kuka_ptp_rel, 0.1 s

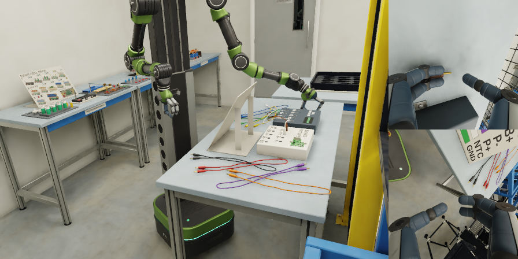R joints 0 -43 136 0 -99 0, 258 -221 1006, 55 0 -84, 84 0 55, 18, tips 0 -19 130, 12 17 131, -12 17 131. L joints 54 14 59 58 -29 110, 466 638 873, 30 14 -94, 85 41 33, 30, tips 0 24 129, 12 -23 131, -12 -23 130. Torso joints 813. Base. Camera 1572 -922 1505, -79 49 -36, 55 83 -7

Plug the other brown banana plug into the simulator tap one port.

R: GRIP(18.9)
L: GRIP(31.5)
